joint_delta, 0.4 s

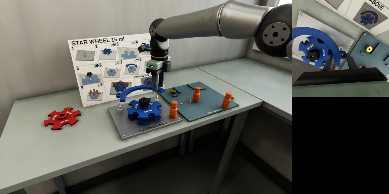R joints 8 57 -1 46 0 77 -18, 732 -101 95, 0 0 -100, 17 -99 0, 39. Torso joints 506. Base. Camera 336 399 422, 58 -63 -51, -73 -68 0

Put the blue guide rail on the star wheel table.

R498510501519501469503490 B500500500
